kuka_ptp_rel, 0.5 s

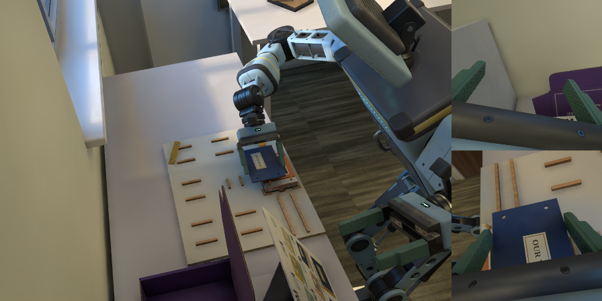R joints 83 62 -68 122 -77 49 -46, 416 -132 858, 1 77 -64, 100 -1 1, 99. L joints 49 63 42 136 -120 82 1, 430 464 1247, 99 7 -8, 3 -90 -44, 110. Torso joints 375. Base. Camera 693 872 1855, -12 -74 -66, -97 23 -8

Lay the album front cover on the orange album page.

R: PTP_REL {A1 -3.70, A2 7.71, A3 0.95, A4 5.54, A5 2.46, A6 -2.28, A7 -3.82}
R: GRIP(92.4)
